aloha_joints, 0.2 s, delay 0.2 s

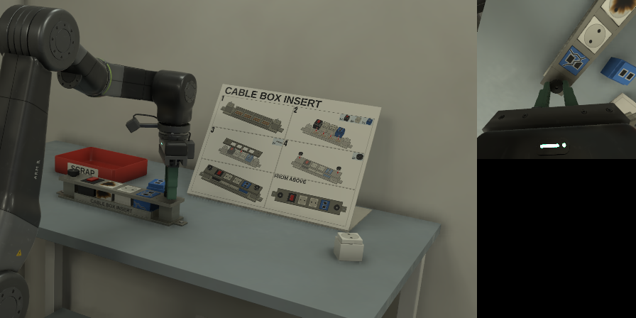R joints -43 26 74 0 80 -128, 464 281 918, 0 0 -100, 17 99 0, 24. Torso joints 263. Base. Camera 30 -1039 1352, 40 89 -24, 92 -39 8
[-0.742, 0.445, 1.298, -0.002, 1.396, -2.232, 0.22, 0.263, 0.000, 0.000, 0.000]

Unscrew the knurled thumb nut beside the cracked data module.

[-0.744, 0.444, 1.299, 0.000, 1.397, -2.750, 0.32, 0.264, 0.000, 0.000, 0.000]
